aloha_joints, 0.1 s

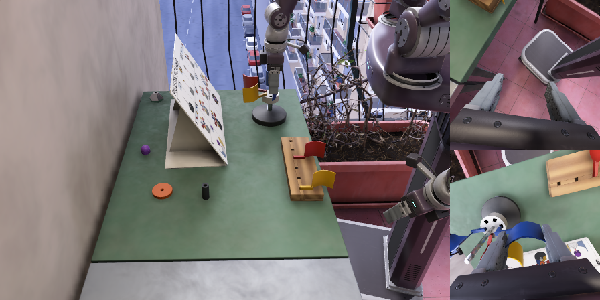R joints -26 34 32 89 1 26 12, 417 -15 170, -1 0 -100, -21 98 1, 59. L joints 109 44 39 100 18 25 -3, 28 376 83, 28 -40 -87, -82 -57 0, 74. Torso joints 831. Base. Camera 261 1124 781, 21 -76 -61, -97 -26 -1
[1.905, 0.775, 0.681, 1.750, 0.322, 0.444, -0.050, 0.78, -0.447, 0.586, 0.554, 1.545, 0.019, 0.460, 0.216, 0.63, 0.831, 0.000, 0.000, 0.000]

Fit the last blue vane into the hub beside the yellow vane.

[1.904, 0.774, 0.682, 1.750, 0.322, 0.444, -0.050, 0.78, -0.437, 0.629, 0.539, 1.507, 0.047, 0.503, 0.174, 0.59, 0.831, 0.000, 0.000, 0.000]
